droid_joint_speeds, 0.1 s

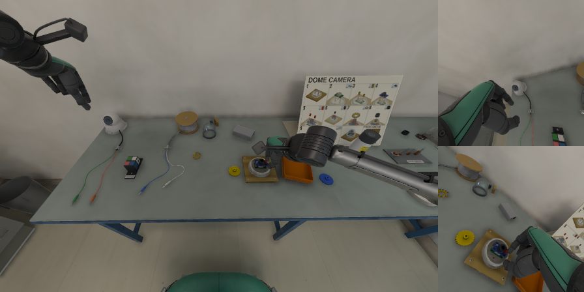R joints 65 62 -62 130 37 -77 65, 498 -170 777, 2 0 -100, 100 1 2, 6, tips 15 31 125, 16 61 125, 6 44 74, -10 40 66, -21 39 60. L joints 85 68 -50 104 56 -93 55, 580 383 955, 0 0 -100, -87 -49 0, 14, tips 15 -26 125, 15 -67 126, 6 -43 75, -10 -40 66, -22 -39 60. Torso joints 143. Base. Head 0 32. Camera 200 0 1178, 68 0 -74, 0 -100 0

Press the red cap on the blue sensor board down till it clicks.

[-0.07, 0.01, -0.03, 0.00, -0.08, 0.06, 0.03, 0.92, 0.000, 0.000, 0.000, 0.000, 0.000, 0.000, 0.000, 0.000, 0.000, 0.000, 0.000, 0.000, 0.000, 0.000, 0.000, 0.01, -0.01, 0.00, 0.01, 0.00, -0.01, 0.00, 0.86, 0.000, 0.000, 0.000, 0.000, 0.000, 0.000, 0.000, 0.000, 0.000, 0.000, 0.000, 0.000, 0.000, 0.000, 0.000, -0.001, 0.000, 0.000, 0.00, 0.00, 0.00]
